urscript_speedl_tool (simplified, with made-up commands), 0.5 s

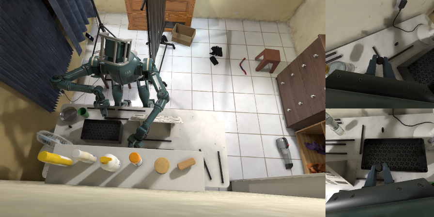R -428 1343 511, 8 81 -58, -98 -4 -19, 18. L -209 1348 237, -44 77 -46, -73 0 68, 18. Base. Camera 1582, 2 92 39, 100 -2 0

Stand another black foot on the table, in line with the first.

right: speedl(in_tool([0.000, 0.000, 0.000, 0.00, 0.00, 0.00]), a=5)
right: rq_move(255)
left: speedl(in_tool([0.000, 0.000, 0.000, 0.00, 0.00, 0.00]), a=5)
left: rq_move(255)
set_base([-0.021, 0.170, 0.002])
